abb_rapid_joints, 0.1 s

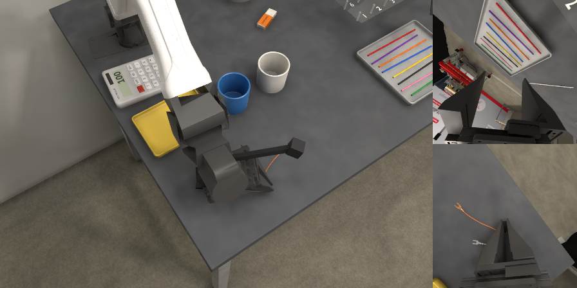R joints 5 33 95 33 69 112, 526 -161 815, 25 38 -89, 95 -27 15, 9. L joints -12 -25 129 44 80 30, 320 303 918, 54 -5 -84, -52 76 -39, 75. Camera 744 -347 1489, -44 17 -88, 36 93 0
T_ROB_R: MoveAbsJ [4.9,33.4,95.4,33.5,69.1,112.3], vmax, fine, tool0;
T_ROB_R: g_MoveTo 9.1;
T_ROB_L: MoveAbsJ [-11.9,-24.7,129.4,43.5,80.5,30.3], vmax, fine, tool0;
T_ROB_L: g_MoveTo 75.0;

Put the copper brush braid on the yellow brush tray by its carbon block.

T_ROB_R: MoveAbsJ [5.0,33.0,95.4,34.8,69.1,112.4], vmax, fine, tool0;
T_ROB_R: g_MoveTo 5.6;
